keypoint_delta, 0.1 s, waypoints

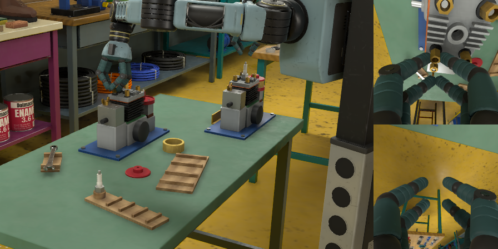R 233 429 2150, 7 96 29, -97 0 23, 19, tips 19 -18 131, 19 17 131, -19 17 131, -19 -17 131. L -204 464 1702, -11 96 -26, 94 2 -34, 8, tips 19 11 131, 19 -13 131, -19 -7 128, -19 6 128. Base. Camera 648, 1 32 95, 100 -3 0

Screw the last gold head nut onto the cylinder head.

R500500500495500501504500498t500500500i500499500m500500500r500501500 L507500492453499522484500536t500493497i500514494m500504498r500496498 B500500500
